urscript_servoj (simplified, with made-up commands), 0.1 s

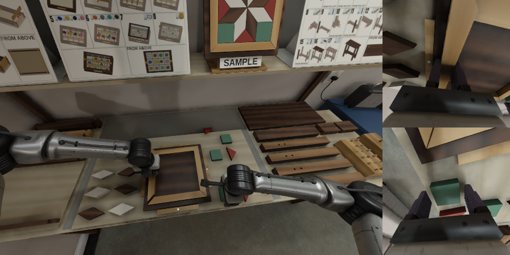R joints 69 40 -89 128 70 -90 -11, 370 -129 40, 0 0 -100, 99 15 0, 72. L joints 101 44 -123 120 85 -64 87, 428 201 52, -2 0 -100, 21 -98 -1, 24. Torso joints 354. Base. Head 5 51. Camera 236 7 617, 63 6 -78, 9 -100 0
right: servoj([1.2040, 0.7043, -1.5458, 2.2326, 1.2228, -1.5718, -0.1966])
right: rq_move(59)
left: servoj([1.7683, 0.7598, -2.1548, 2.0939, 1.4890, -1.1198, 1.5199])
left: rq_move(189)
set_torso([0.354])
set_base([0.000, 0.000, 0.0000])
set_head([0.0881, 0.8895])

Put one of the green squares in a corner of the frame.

right: servoj([1.2041, 0.7073, -1.5455, 2.2335, 1.2232, -1.5713, -0.1986])
right: rq_move(135)
left: servoj([1.7673, 0.7595, -2.1564, 2.0968, 1.4761, -1.1164, 1.5300])
left: rq_move(215)
set_base([0.000, 0.000, -0.0002])
